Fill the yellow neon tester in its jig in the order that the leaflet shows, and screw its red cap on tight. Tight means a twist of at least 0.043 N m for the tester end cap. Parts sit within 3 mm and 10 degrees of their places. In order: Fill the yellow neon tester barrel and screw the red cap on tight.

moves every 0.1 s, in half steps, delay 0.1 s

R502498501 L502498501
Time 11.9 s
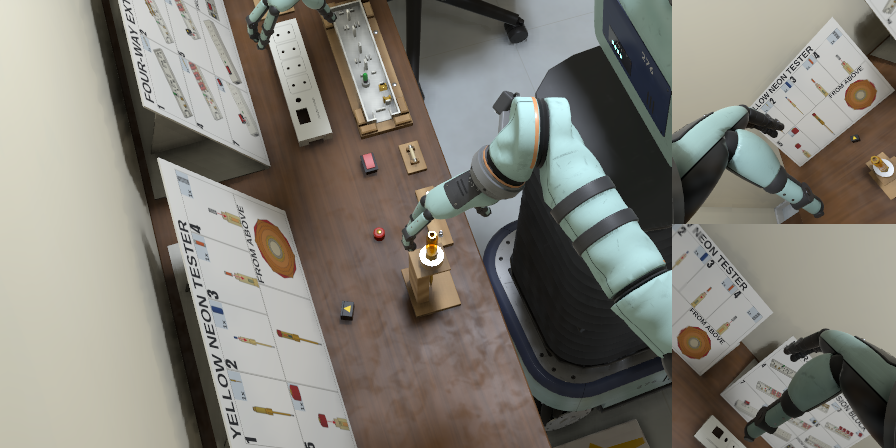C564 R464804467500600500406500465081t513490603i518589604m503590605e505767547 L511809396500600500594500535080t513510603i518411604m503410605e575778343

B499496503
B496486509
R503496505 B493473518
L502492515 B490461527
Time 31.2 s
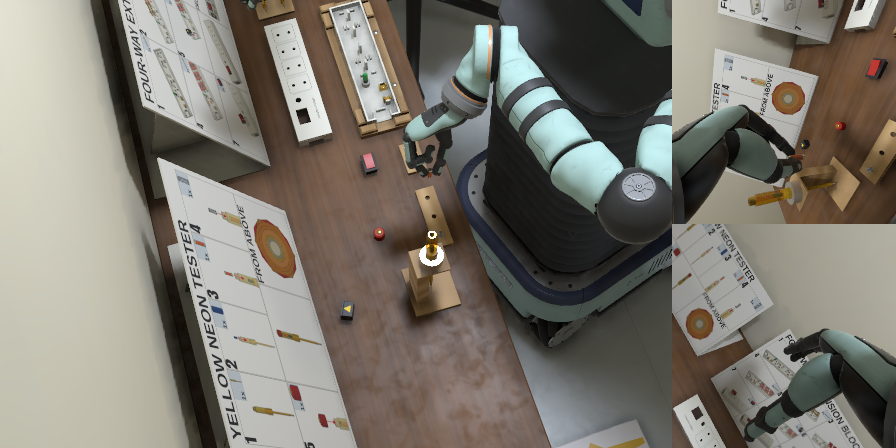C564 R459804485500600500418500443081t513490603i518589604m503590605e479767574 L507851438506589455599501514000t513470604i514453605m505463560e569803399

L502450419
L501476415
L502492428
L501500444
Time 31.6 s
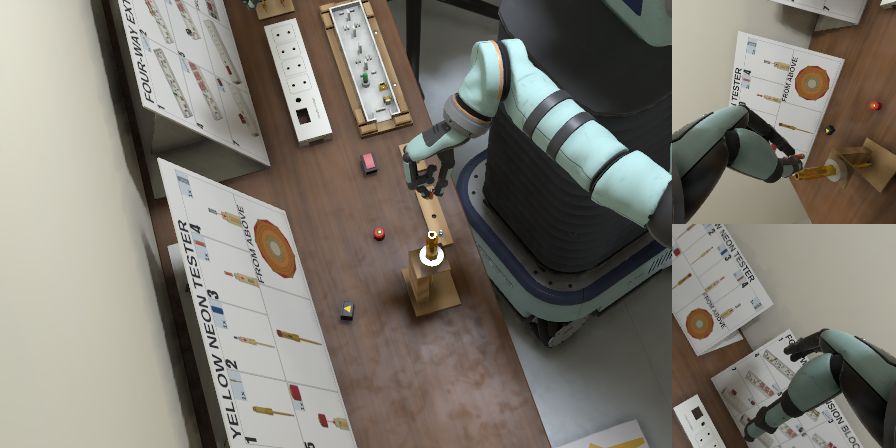C564 R459804485500600500418500443081t513490603i518589604m503590605e479767574 L507839421506589455599500514000t513470605i514453605m505463560e582798393

L502502463t499498499
L502500478
L503500490
L501498498t500499500
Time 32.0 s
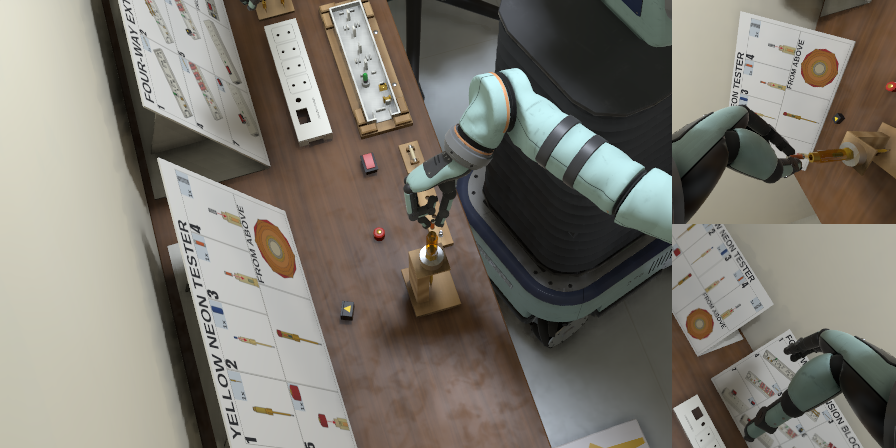C564 R459804485500600500418500443081t513490603i518589604m503590605e479767574 L507840412506589455599500514000t513470604i514453605m505463560e588800391

hold
hold
hold
hold
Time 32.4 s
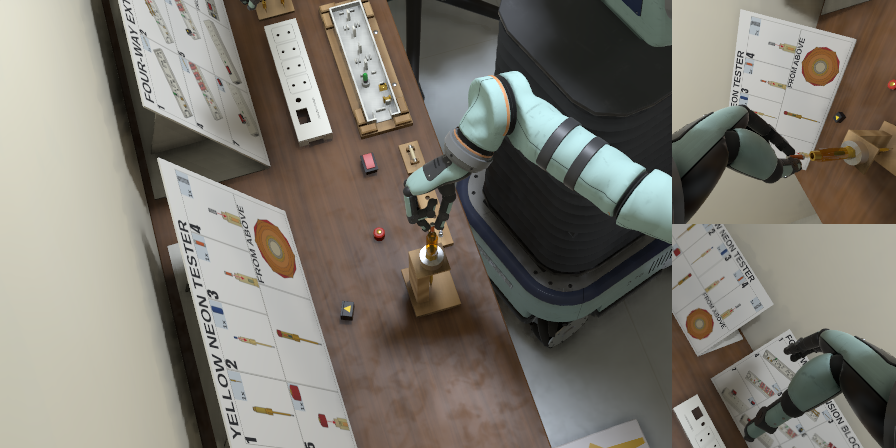C564 R459804485500600500418500443081t513490603i518589604m503590605e479767574 L507840411506589455599500514000t512470604i514453605m505463560e588800390

L503498503
hold
hold
L501496502
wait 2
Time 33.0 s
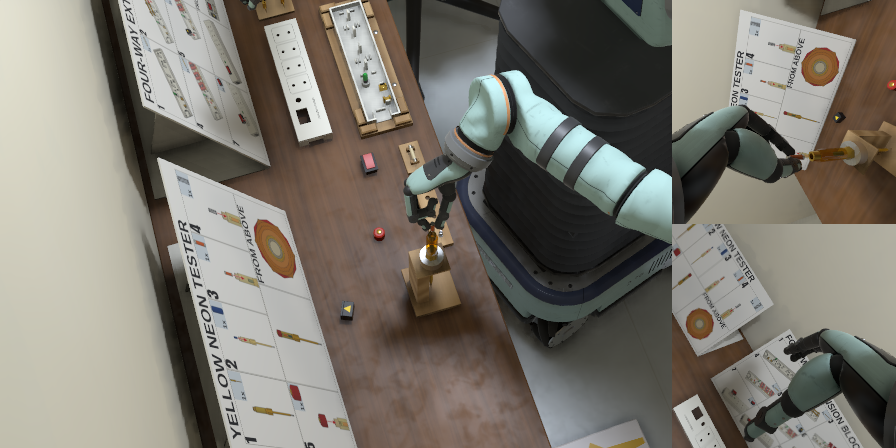C564 R459804485500600500418500443081t513490603i518589604m503590605e479767574 L507840412506589455599500514000t512470604i514453605m505463560e588800390

L500504500501500498500
L500510500503500497500
L500510500t501499500
L502506501
L504504501
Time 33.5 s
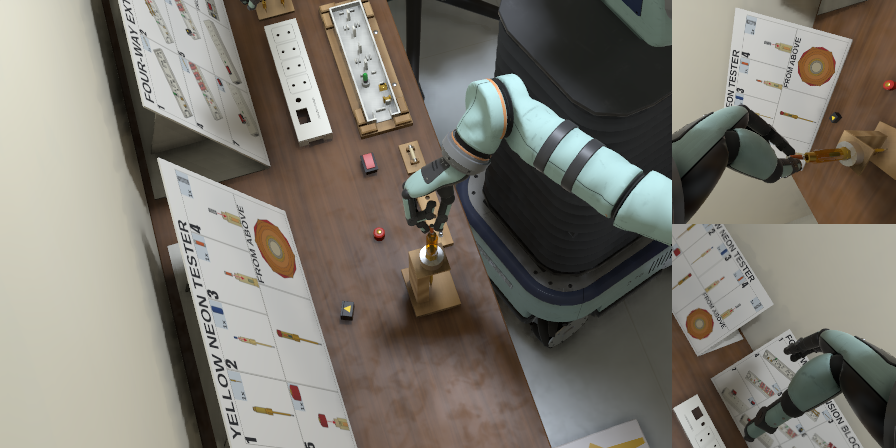C564 R459804485500600500418500443081t513490603i518589604m503590605e479767574 L507842412508590456599499514000t513470604i514453605m505463560e587801391

L504504501
L502502501
L502502501
L502502501
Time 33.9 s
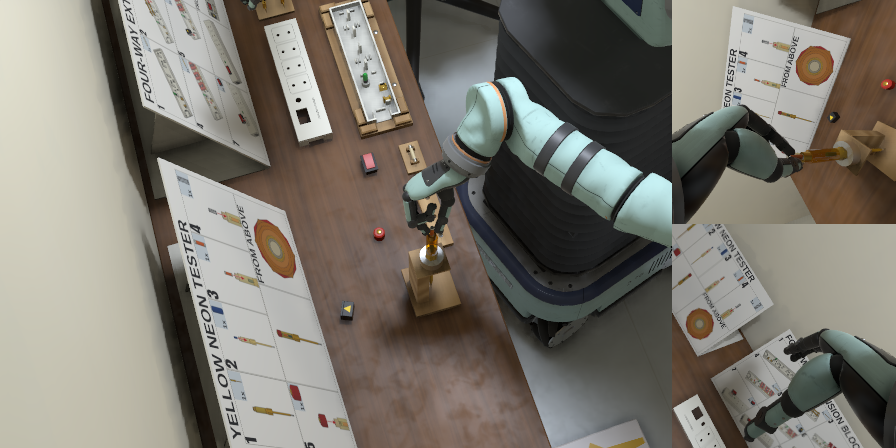C564 R459804485500600500418500443081t513490603i518589604m503590605e479767574 L507844412508590456599499514000t513470605i514453605m505463560e588802390

L502502501
hold
L501498502
hold
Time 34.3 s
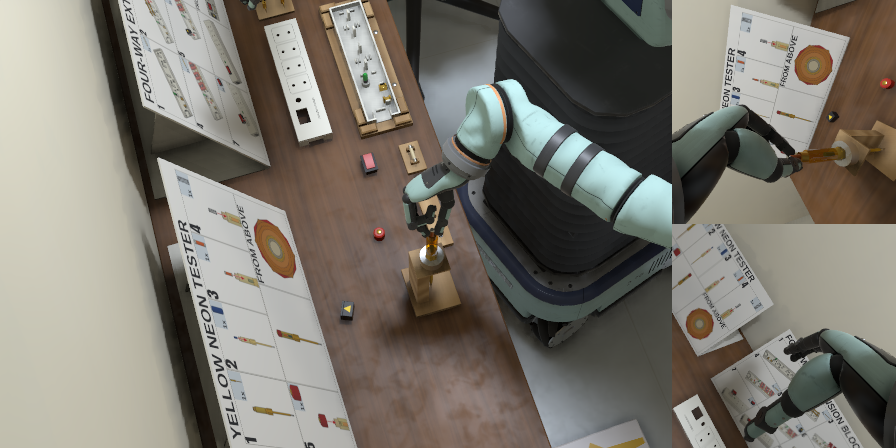C564 R459804485500600500418500443081t513490603i518589604m503590605e479767574 L507845411508590456599499514000t513470605i514453605m505463560e588803390

hold
Li500501500
hold
Lt500501500i500499500
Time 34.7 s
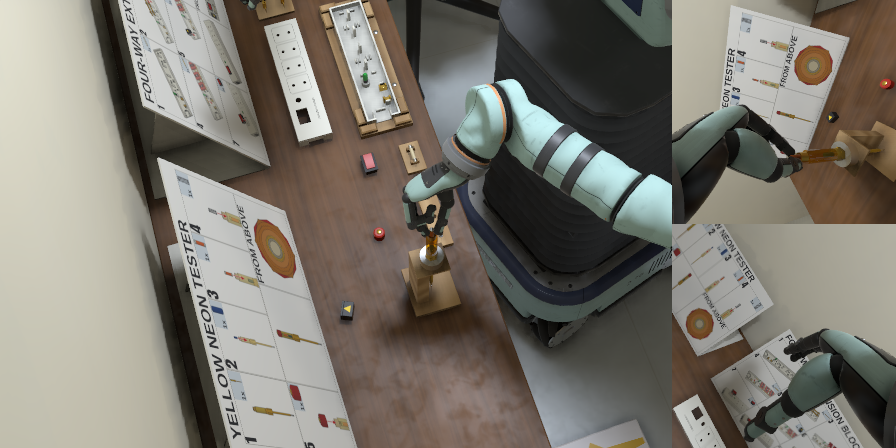C564 R459804485500600500418500443081t513490603i518589604m503590605e479767574 L507845412508590456599499514000t513470605i514453605m505463560e587803390

Lt500502500
Lt500503500i500498500
Lt500503500i499497500
Lt500503500i499496500m500500501
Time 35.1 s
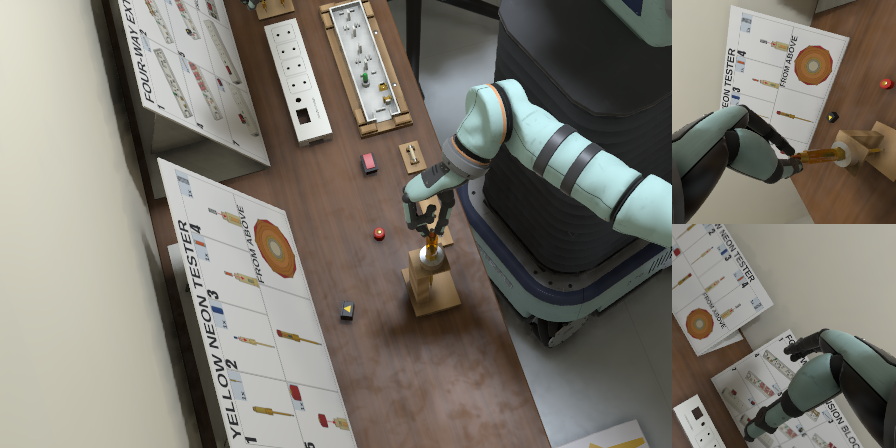C564 R459804485500600500418500443081t513490603i518589604m503590605e479767574 L507845412508590456599499514001t513472605i514452605m505463560e587803390

Li500496500
Li500497500m500500502
hold
L502496501
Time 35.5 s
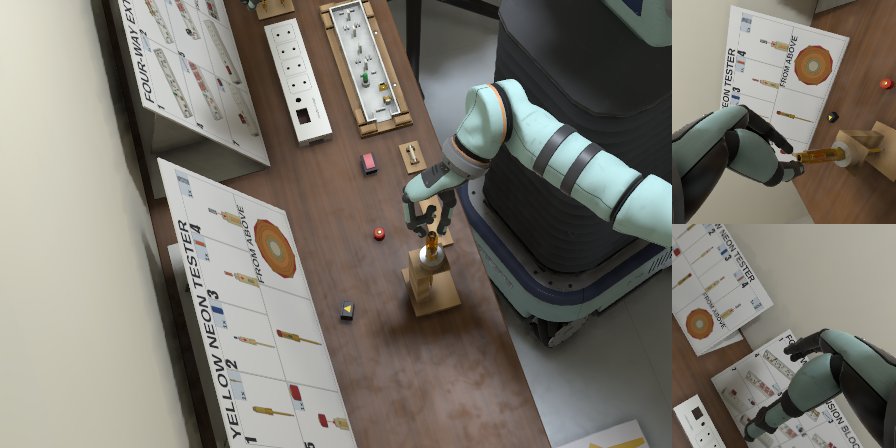C564 R459804485500600500418500443081t513490603i518589604m503590605e479767574 L507845412508590456599499514006t513474605i513448605m505463561e587803390

L503488505
L505480512
L510482530
L513494549
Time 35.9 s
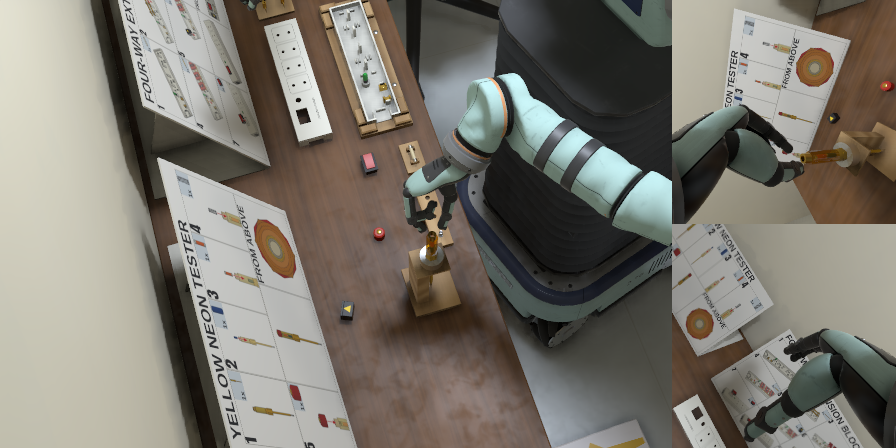C564 R459804485500600500418500443081t513490603i518589604m503590605e479767574 L508842413508590456599499514006t513474605i513447605m505463562e587801391

L515522558
L516552561
L513576549499500502500
L509592534
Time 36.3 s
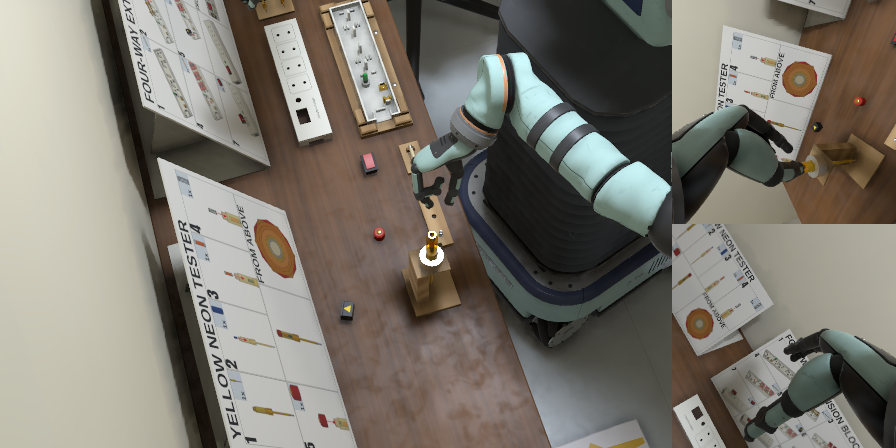C564 R459804486500600500418500443081t513490603i518589604m503590605e479767574 L510850425507589456599499514006t513474605i513447605m505463562e581803393

L507598527
L508598525
L507594521
L506586516
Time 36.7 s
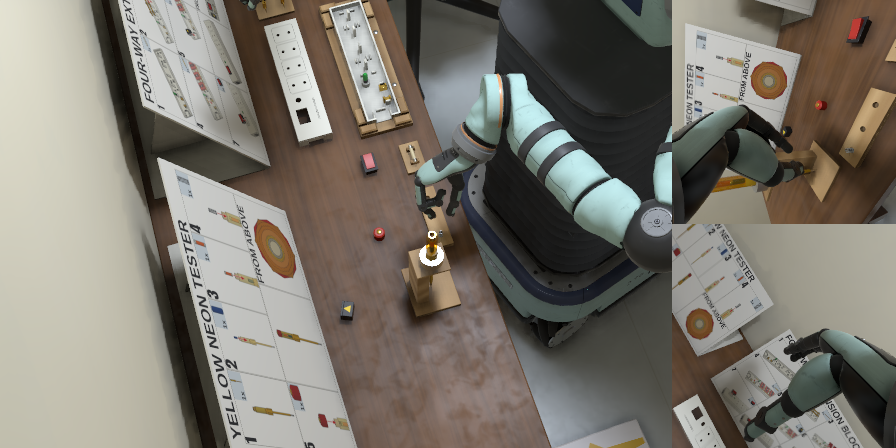C564 R459804485500600500418500443081t513490603i518589604m503590605e479767574 L512872431507589456599499514006t513474605i513447605m505463562e577818395

L506570510499502502500
L503554505
L501536502
L504524501500500500500
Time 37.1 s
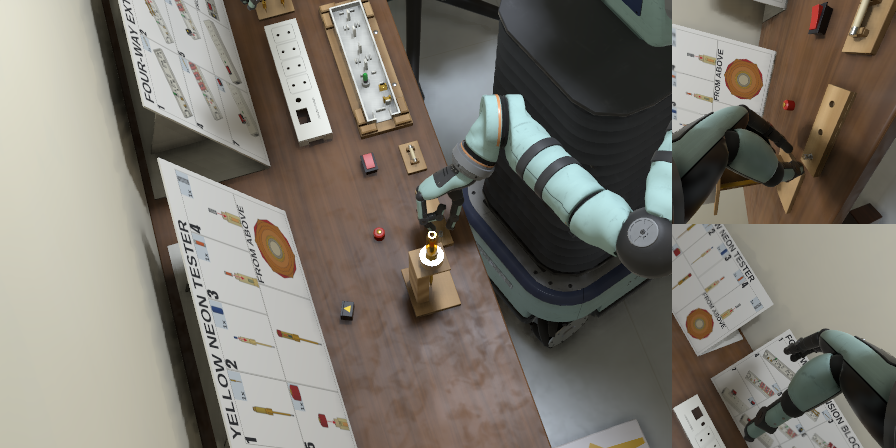C564 R459804485500600500418500443081t513490603i518589604m503590605e479767574 L512887433506589455599500514006t513474605i513447605m505463562e577829398

L502514501e497504503
L502508501e496500501
hold
L502498501
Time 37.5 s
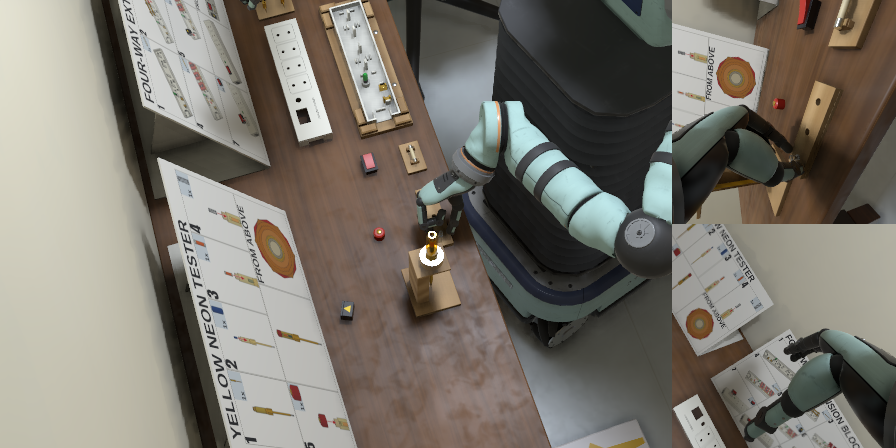C564 R459805485500600500418500443081t513490603i518589604m503590605e479767574 L512891433506589455599500514006t513474605i513447605m505463562e577831399

hold
hold
L502496501
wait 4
L502496499
L501496498
hold
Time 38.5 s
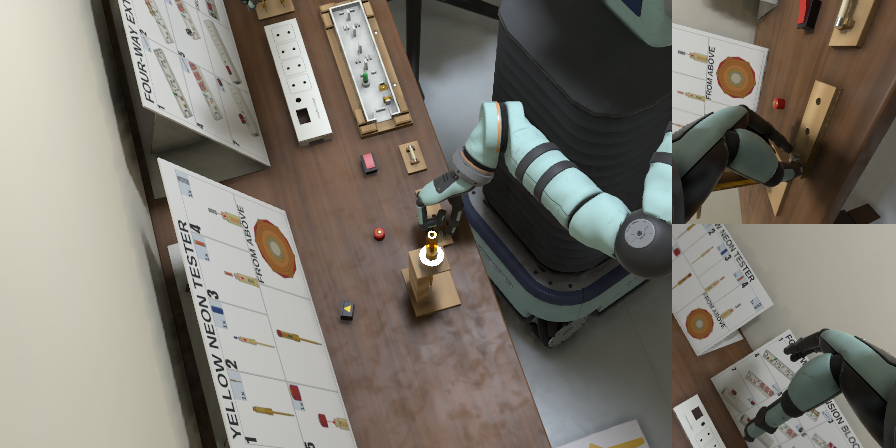C564 R459804485500600500418500443081t513490603i518589604m503590605e479767574 L512890433506589455599500514006t513474605i513447605m505463562e577831399

L502498501
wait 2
Lt500497500i500501500
Lt500494500i500504500
hold
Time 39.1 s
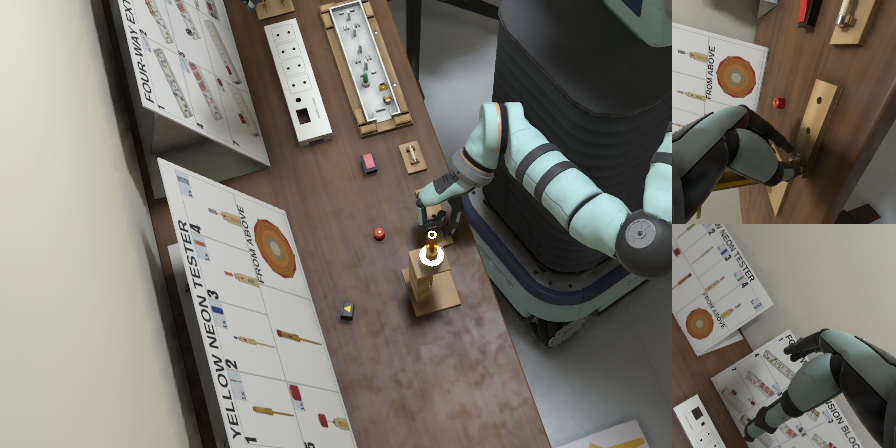C564 R459804485500600500418500443081t513490603i518589604m503590605e479767574 L512890432506589455599500514005t513473605i513448605m505463562e577831398

Li500504500
Lt500498499i500501499
Lt500498499i500501499m500500499
Li500501500
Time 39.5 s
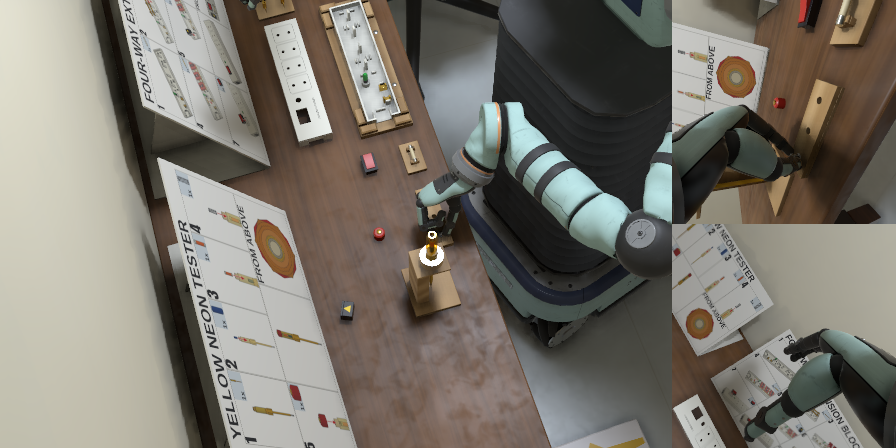C564 R459804485500600500418500443081t513490603i518589604m503590605e479767574 L512890432506589455599500514000t513469604i513452605m505463562e577831398

Lm500501498
hold
hold
hold
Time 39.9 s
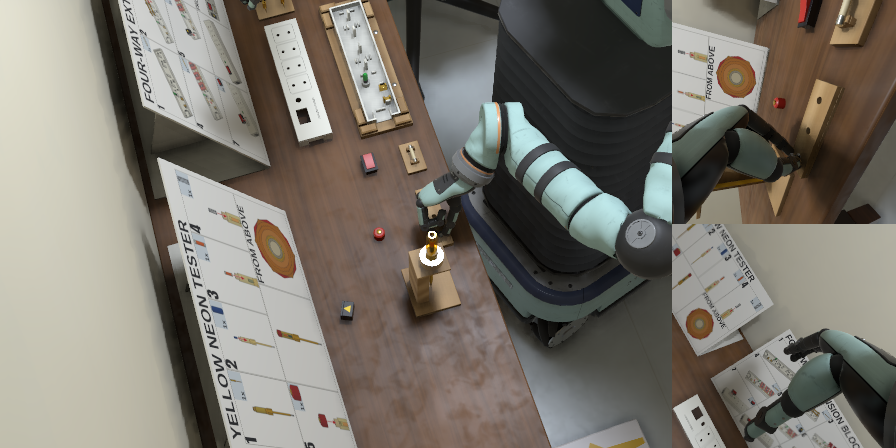C564 R459804485500600500418500443081t513490603i518589604m503590605e479767574 L512890432506589455599500514000t513468604i513451605m505464560e577831398

L502492501
L502488501
L502482501
L502474501
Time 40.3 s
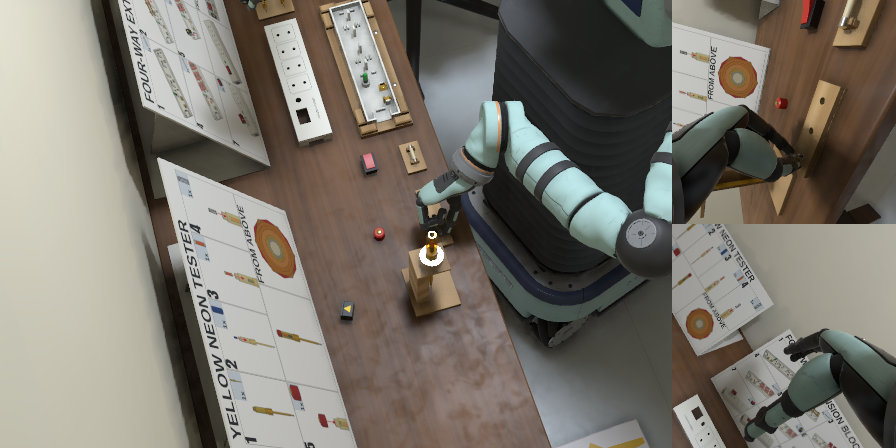C564 R459804485500600500418500443081t513490603i518589604m503590605e479767574 L512889432506589455599500514000t513468604i513451605m505464560e577830398

L502462501
L501448498
L500428492i500502499
L499410487e502438486
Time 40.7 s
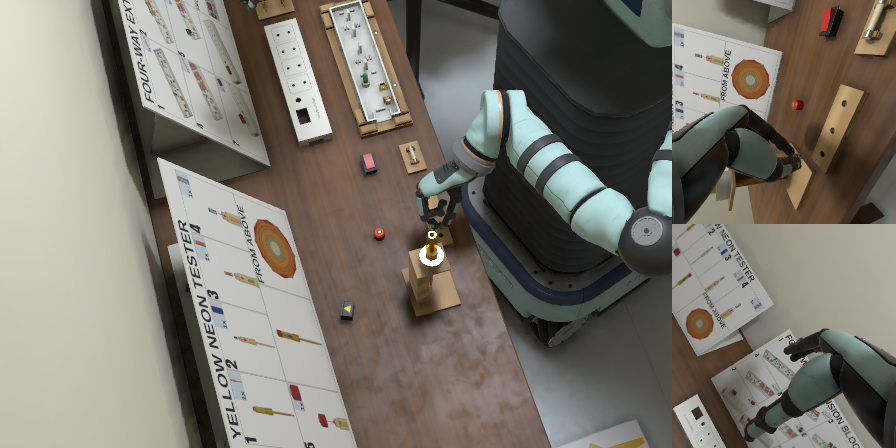C564 R459804485500600500418500443081t513490603i518589604m503590605e479767574 L512880432506589455599500514000t513468604i513452605m505464560e577826397

L499398483t500499500
L497392481i500501500
L498390479
L497392474
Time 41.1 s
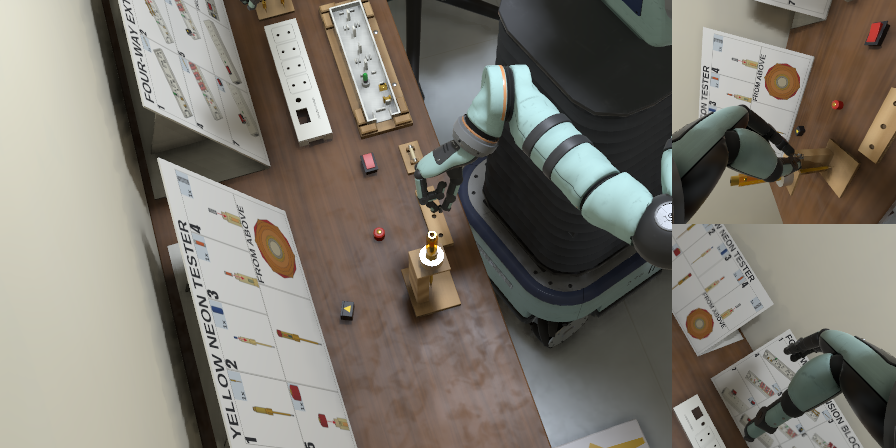C564 R459804485500600500418500443081t513490603i518589604m503590605e479767574 L511858428506589455599500514000t513469604i513452605m505464560e579812394

L494406463
L491428452
L490460447
L489488451
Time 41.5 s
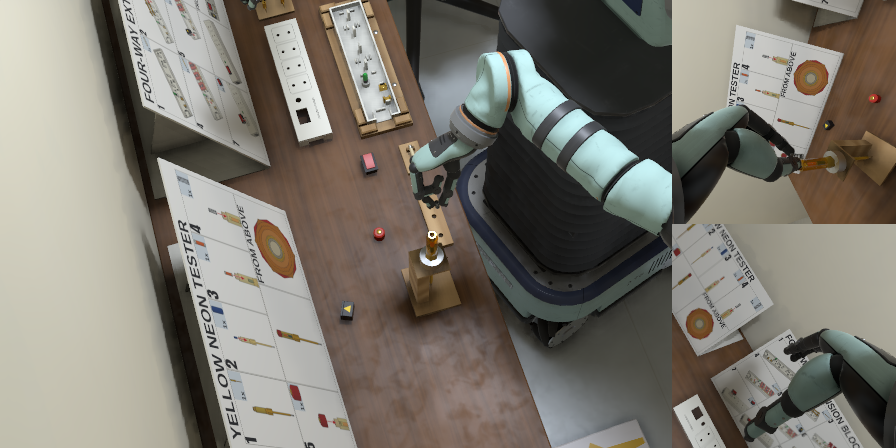C564 R459804486500600500418500443081t513490603i518589604m503590605e479767574 L509840419506589456599500514000t513469604i513452605m505464560e584800392

L492500462
L496502476
L499500489
hold
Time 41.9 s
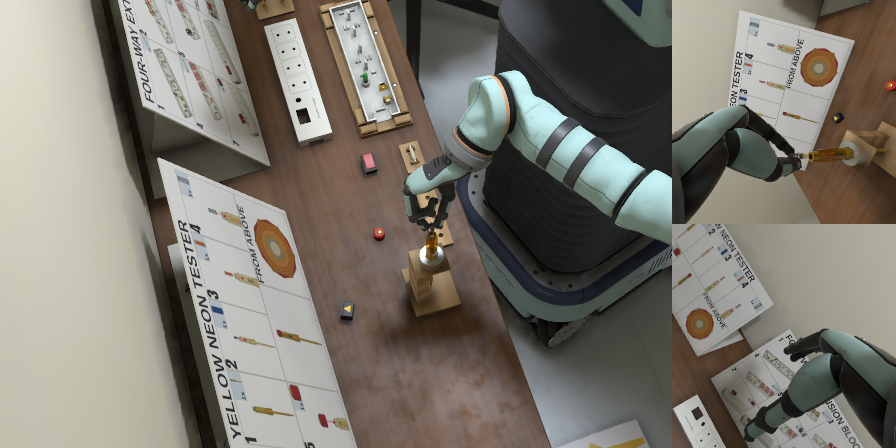C564 R459804485500600500418500443081t513490603i518589604m503590605e479767574 L507840412507589456599500514000t513469604i513452605m505464560e588800390

hold
L506504502499500512500
L508510500498500522500
L508510500500500516500
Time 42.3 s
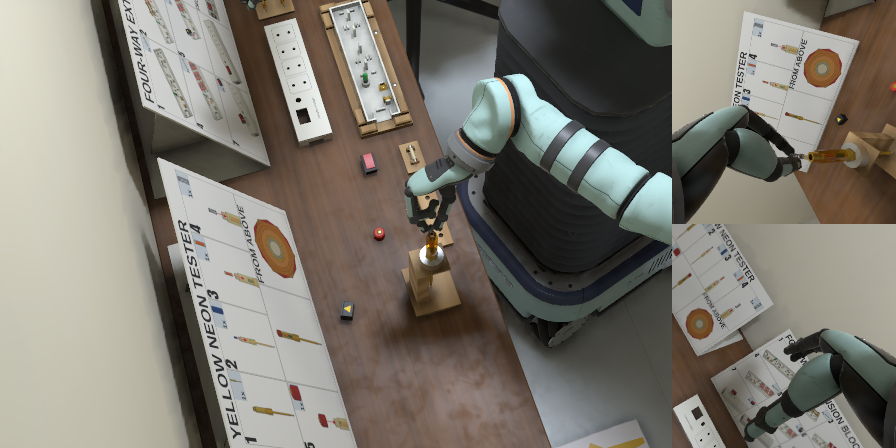C564 R459804486500600500418500443081t513490603i518589604m503590605e479767574 L507841411501589455599506514000t513469604i513452605m505464560e589802390

L504506501
L501506502
L501504502
L501502502
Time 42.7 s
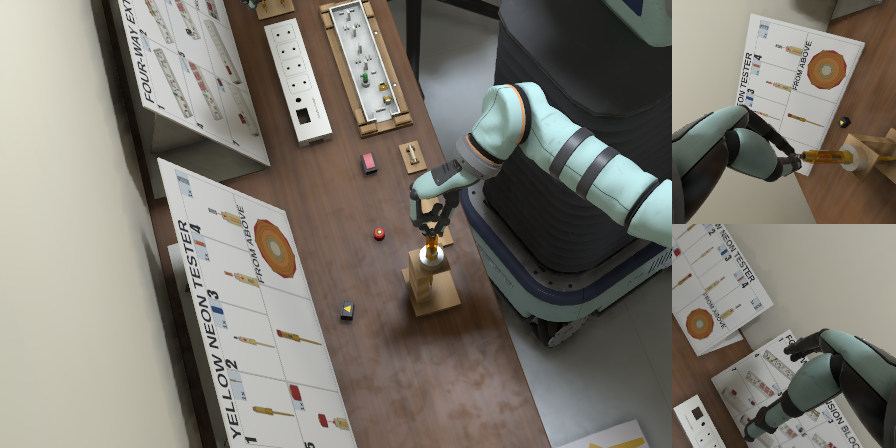C564 R459804485500600500418500443081t513490603i518589604m503590605e479767574 L508843411497589455598510514000t513469604i513452605m505464560e592804389

L501502502
L502502501
L502502501
hold
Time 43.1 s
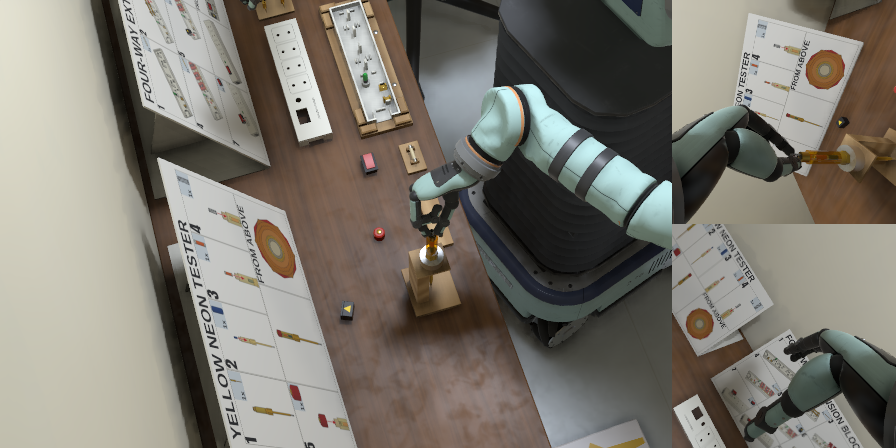C564 R459804485500600500418500443081t513490603i518589604m503590605e479767574 L508844411497589455598510514000t513469604i513452605m505464560e592805389

hold
hold
Lt500500501i500499500
Lt499509502i499489502m499500509
Lt500522502i501480502m498489530
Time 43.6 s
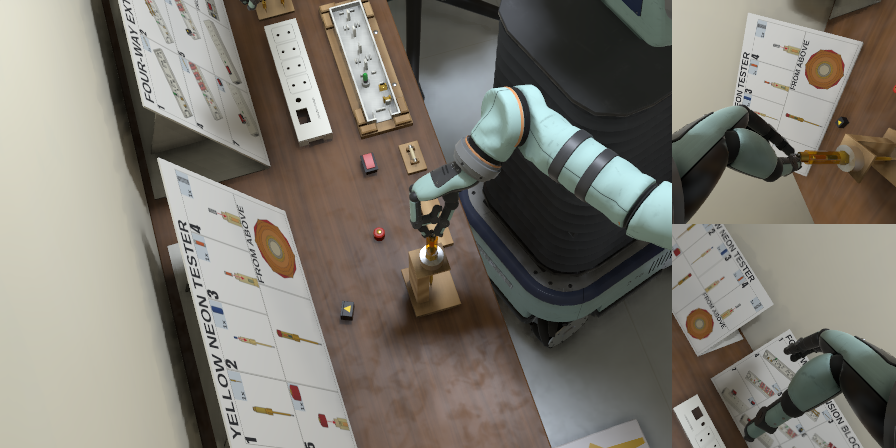C564 R459804485500600500418500443081t513490603i518589604m503590605e479767574 L508845411497589455598510514000t513469604i513452605m505464560e592805389

Lt500534500i503467500m499465542
Lt501531498i505472498m500453535
Lt500522497i505482498m501457516
Lt500512497i504491498m502478503
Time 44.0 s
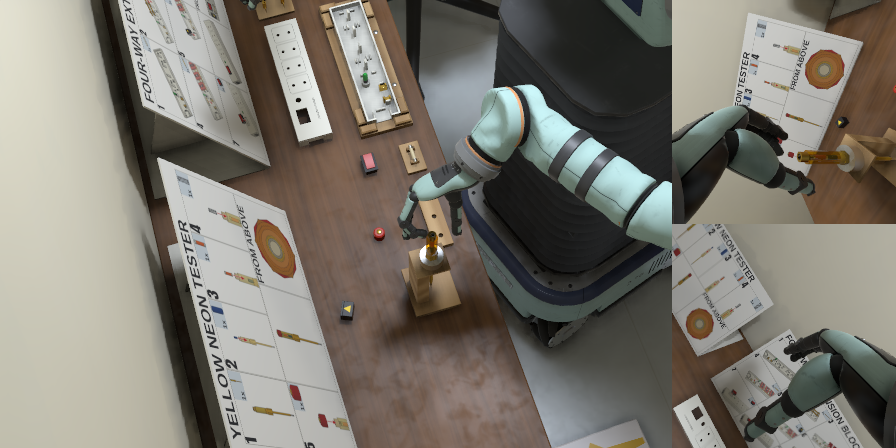C564 R459804485500600500418500443081t513490603i518589604m503590605e479767574 L508845411497589455598510514057t513499606i516421607m504436603e592805389

Li503495498m501489499
hold
hold
hold
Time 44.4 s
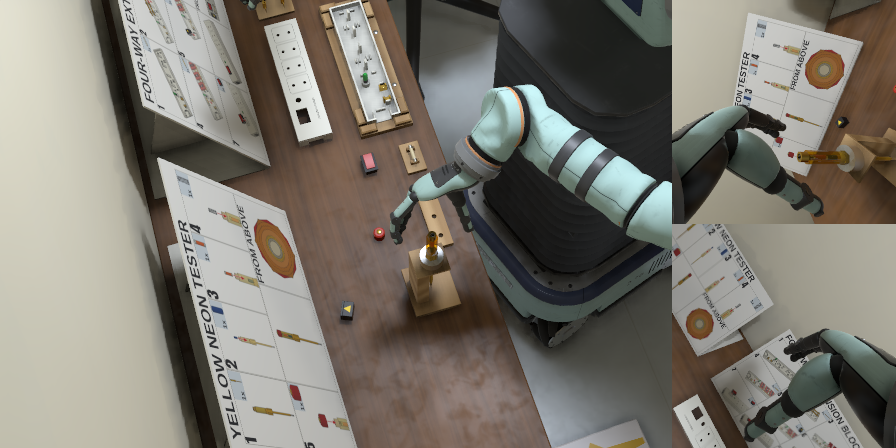C564 R459804485500600500418500443081t513490603i518589604m503590605e479767574 L508845411497589455598510514080t513510603i520414605m505412605e592805389

L502482507t500494501i500501500m500502500
L500468515504498499500t500488501i500506500m500508500
L493474533513496499500t500485501i500509500m500512500
L482494549519496499500t500487500i500507499m500512500
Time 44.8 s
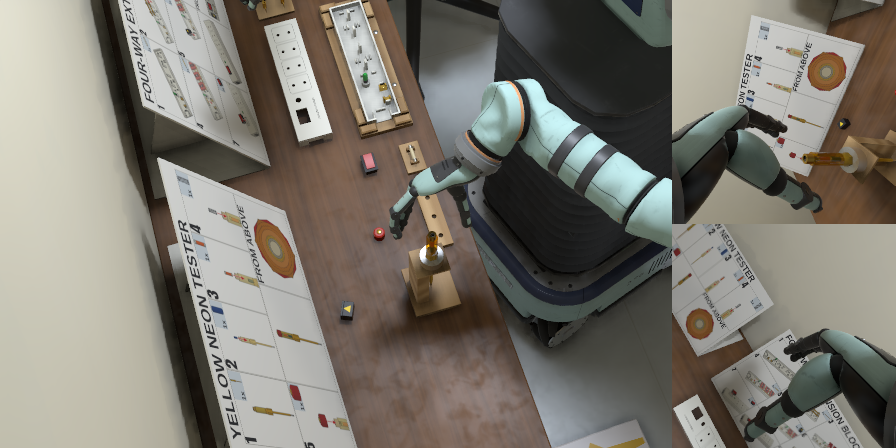C564 R459804485500600500418500443081t513490603i518589604m503590605e479767574 L507842413497590456598510515077t513505604i520417606m505414605e591803390

L471528550523496498500t500488500i500508499m500512500
L467558545525494499500t500487500i500510500m500512500
L467576534523494500500t500492500i500511500m500512500
L468584526520496502500t500495500i500511500m500510500
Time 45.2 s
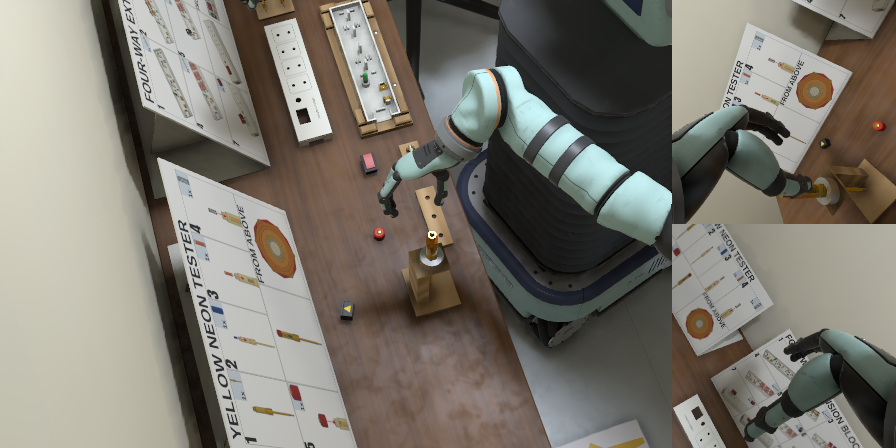C564 R459804486500600500418500443081t513490603i518589604m503590605e479767574 L502848423500596472598506520047t513489605i520429606m505429605e582807392

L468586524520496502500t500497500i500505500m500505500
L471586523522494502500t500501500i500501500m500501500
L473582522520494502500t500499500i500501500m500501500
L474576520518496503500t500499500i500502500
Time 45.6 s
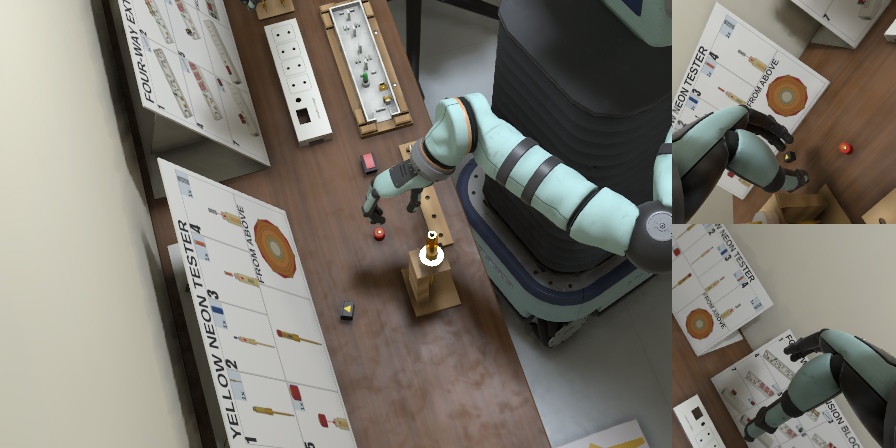C564 R459804485500600500418500443081t513490603i518589604m503590605e479767574 L494867429501599488597502525033t513484605i520438606m505438605e577821396

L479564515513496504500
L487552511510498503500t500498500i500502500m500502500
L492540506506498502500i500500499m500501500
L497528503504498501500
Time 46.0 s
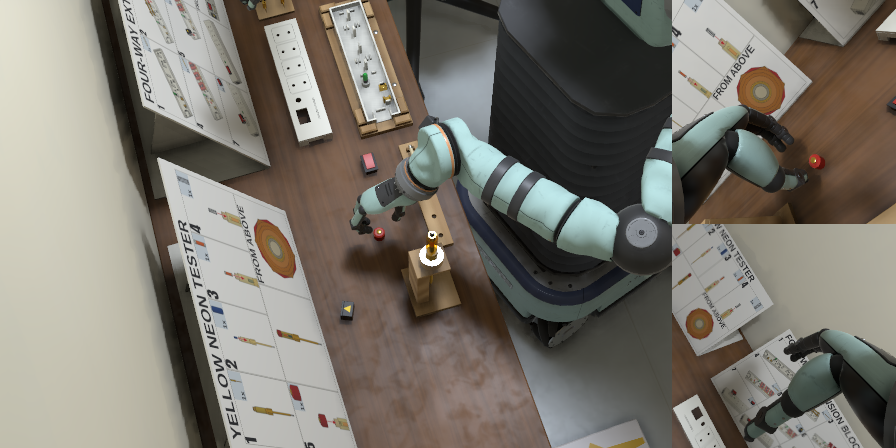C564 R459804485500600500418500443081t513490603i518589604m503590605e479767574 L489882433501600498596500528031t513483605i520440606m505439605e575831400

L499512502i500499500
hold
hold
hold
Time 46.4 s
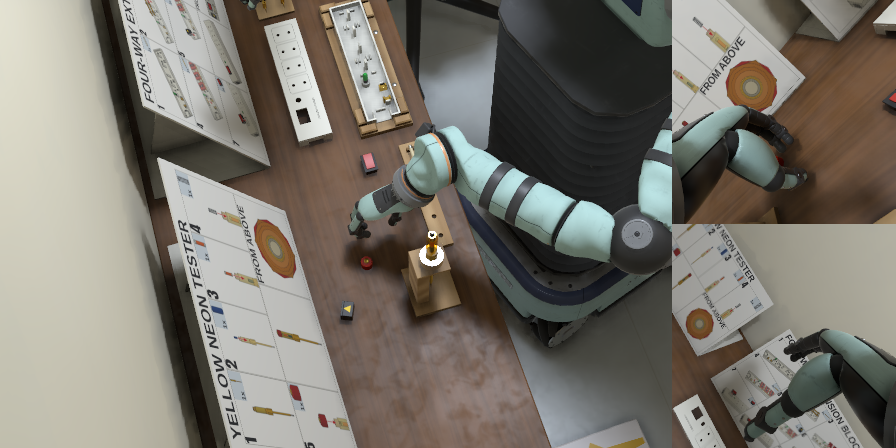C564 R459804485500600500418500443081t513490603i518589604m503590605e479767574 L488886433500600500596500528030t513482605i520439605m505440605e575834401

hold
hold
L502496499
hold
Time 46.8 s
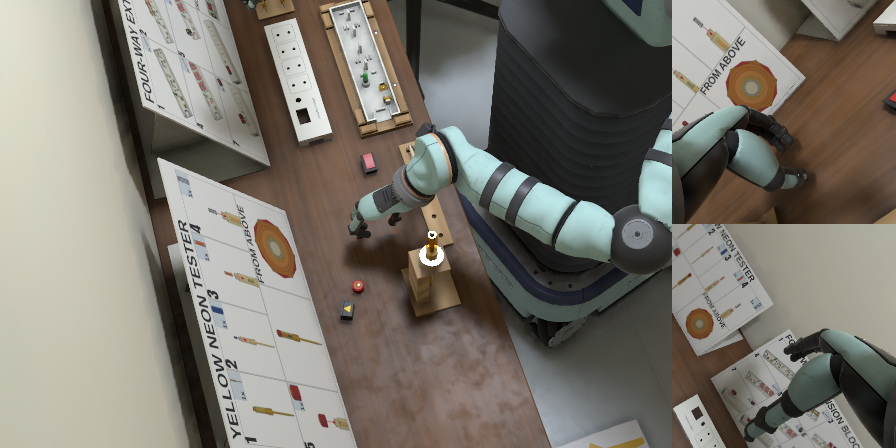C564 R459804485500600500418500443081t513490603i518589604m503590605e479767574 L488886433500600500596500528030t513482605i520439605m505440605e575834401

hold
hold
L498496493500486500500t500497500i500501500m500501500
L496496484500470500500e485500508
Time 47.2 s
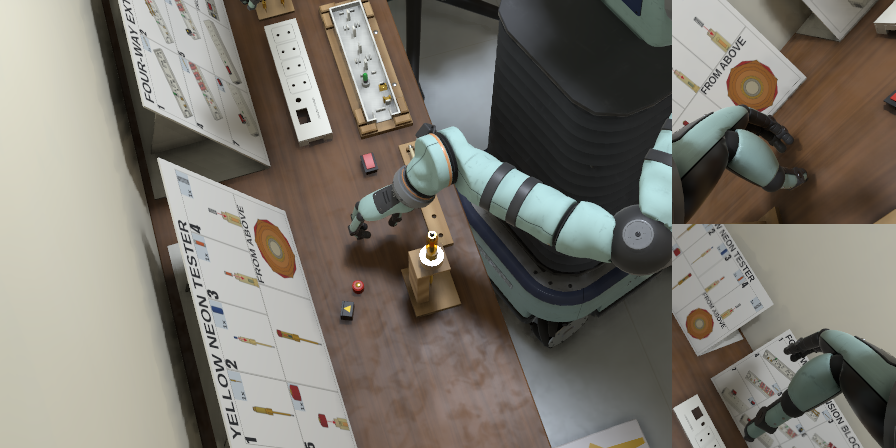C564 R459804485500600500418500443081t513490603i518589604m503590605e479767574 L488886433500600500595500530030t513482605i520439605m505440605e575834401

L495498482499464502500t500498500e483502510
L494498484499464502500i500502500m500501500
L496496484500464500500
L496496484500462500500
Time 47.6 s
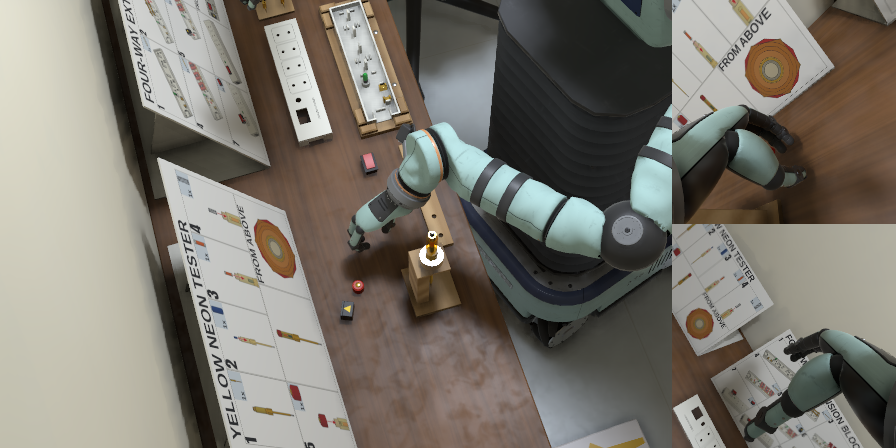C564 R459804485500600500418500443081t513490603i518589604m503590605e479767574 L487886429500600500584500554026t513480605i520441605m505441605e572834403

L494496484498464499500
L495496482498464499500
L497496482500464500500
L496498484500464500500
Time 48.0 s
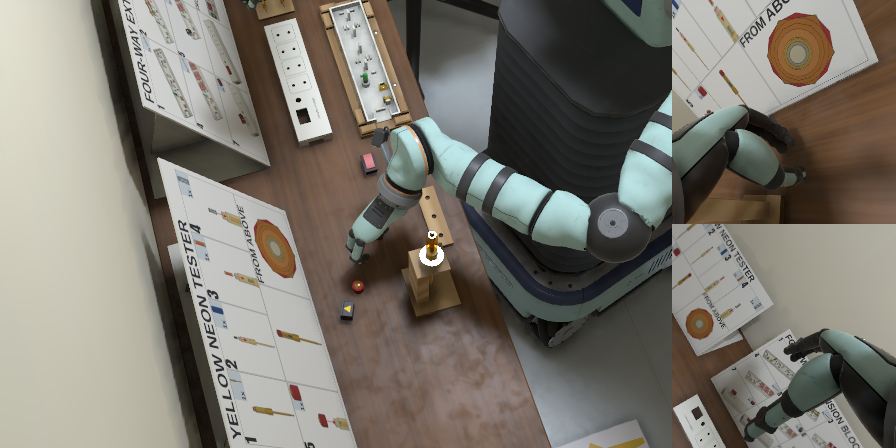C564 R459804486500600500418500443081t513490603i518589604m503590605e479767574 L485886425500600500566500575026t513480605i520442605m505441605e568836407

L494498484498464499500
L494496484498464501500
L497496482499464502500
L497496482500464500500e475494522
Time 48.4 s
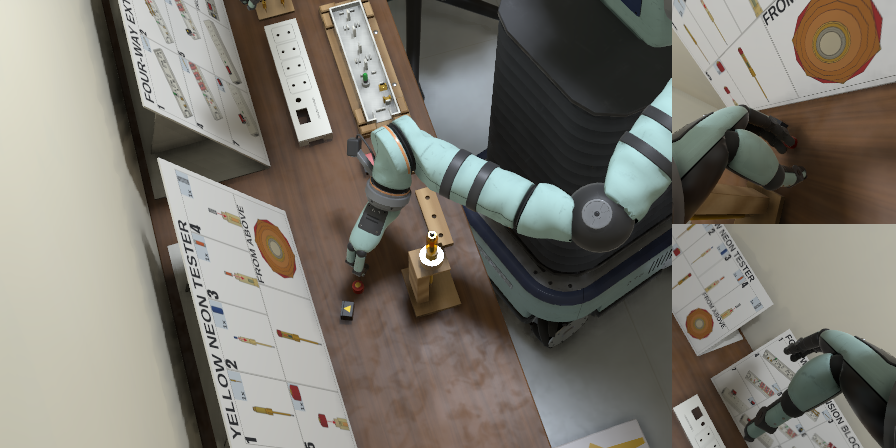C564 R459804486500600500418500443081t513490603i518589604m503590605e479767574 L484886421500600500542500591026t513480605i520442605m505441605e563837411

L496496484500464500500
L496496484498464499500
L497498482498464499500
L495496482500464500500
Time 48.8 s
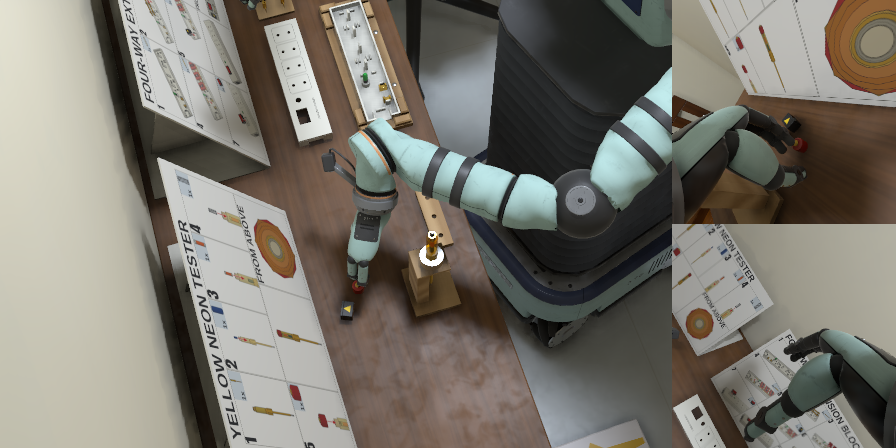C564 R459804486500600500418500443081t513490603i518589604m503590605e479767574 L482886417500600500516500599026t513480605i520442605m505441605e558836416

L494496484499464502500
L497496482499464502500
L497496482500464500500
L496496484500466500500
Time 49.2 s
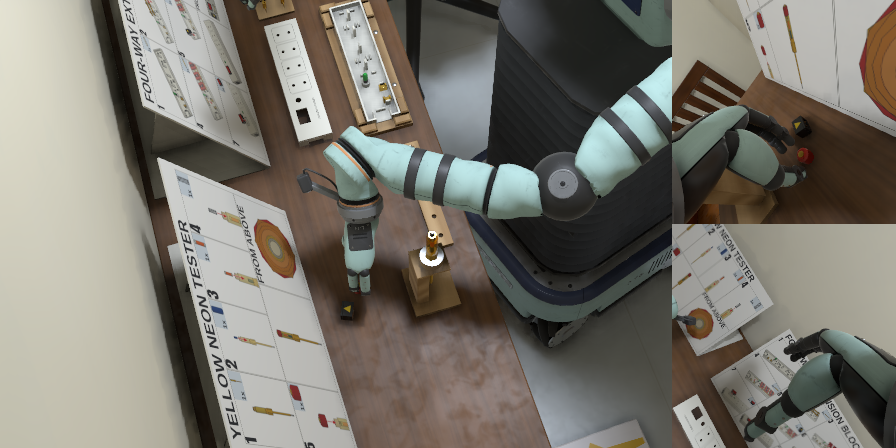C564 R459804486500600500418500443081t513490603i518589604m503590605e479767574 L480886413500600501488499599026t513480605i520442605m505441605e552835422

L500496492498480499500
hold
hold
L504496499499500502500
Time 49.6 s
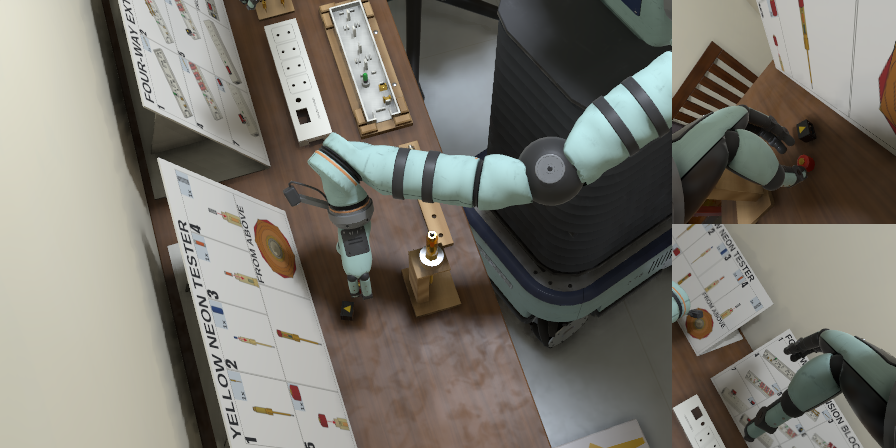C564 R458804486500600500418500443081t513490603i518589604m503590605e479767574 L480886412500600500475500597026t513480605i520442605m505441605e548833427

hold
L504498501
L504508501
L504518501
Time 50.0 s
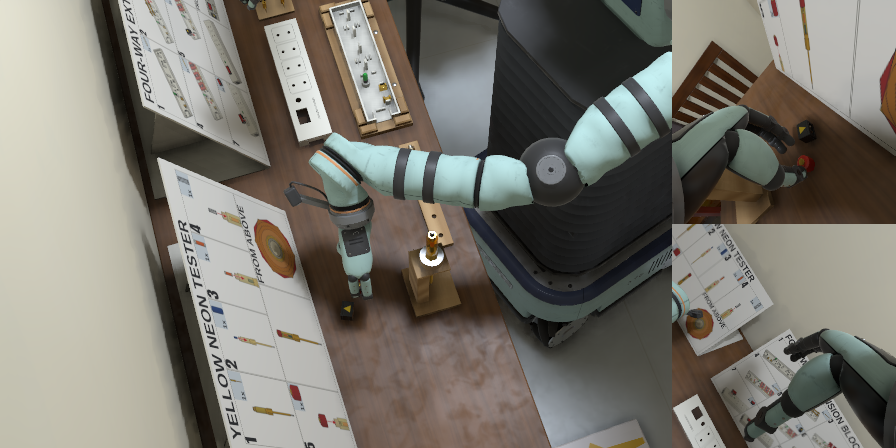C564 R459804486500600500418500443081t513490603i518589604m503590605e479767574 L480886411500600500475500597026t513480605i520442605m505441605e549833427

L504522501
L504520501
L504514499
L504510499
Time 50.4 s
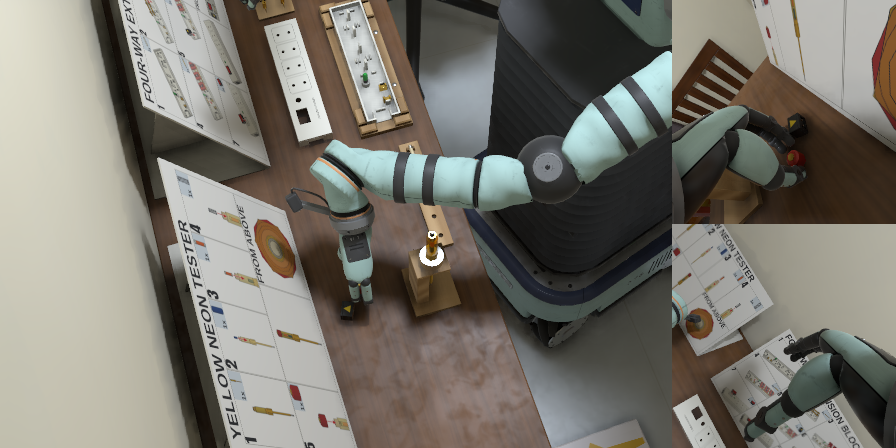C564 R459804486500600500418500443081t513490603i518589604m503590605e479767574 L480892412500600500475500597026t513480605i520442605m505441605e548835428

L504504501
hold
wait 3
L506496502
hold
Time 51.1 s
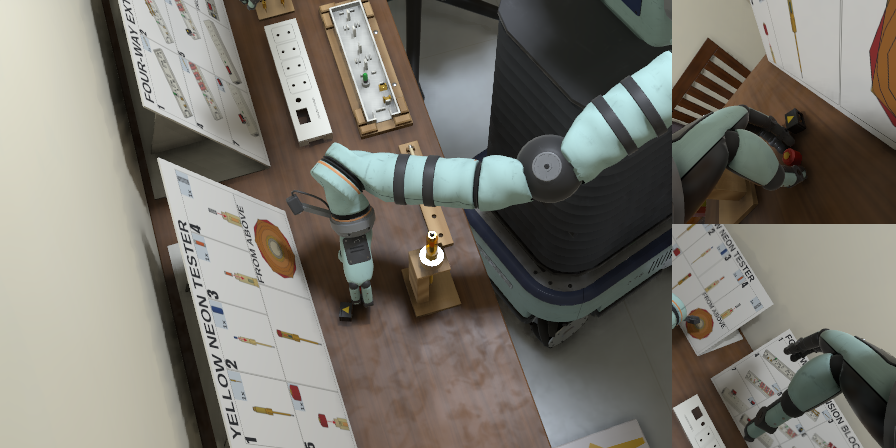C564 R459804486500600500418500443081t513490603i518589604m503590605e479767574 L480893412500600500475500597026t513480605i520442605m505441605e548836429

L506496500
hold
hold
Lt500497500i500503500m500503500
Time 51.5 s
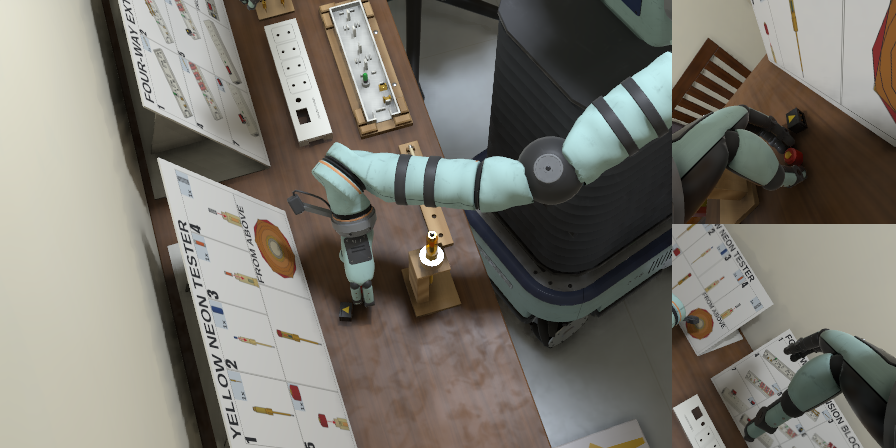C564 R459804486500600500418500443081t513490603i518589604m503590605e479767574 L480893412500600500475500597026t513480605i520442605m505441605e549836428

Lt500495500i500505500m500505500
Lt500495500i500505500m500505500
Lt500495500i500505500m500505500
Lt500499500i500501500m500501500
Lt500495498i500503499m500503499
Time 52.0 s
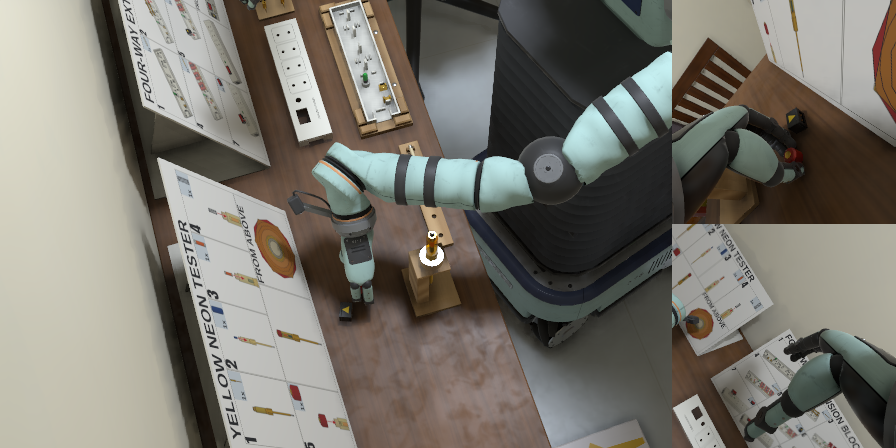C564 R459804486500600500418500443081t513490603i518589604m503590605e479767574 L480893412500600500475500597015t513475605i520447605m505447605e549836428

Lt500491497i500504498m500504498
Lt500494498i500503499m500502499
Lm500502499
Lt501495499i499504499
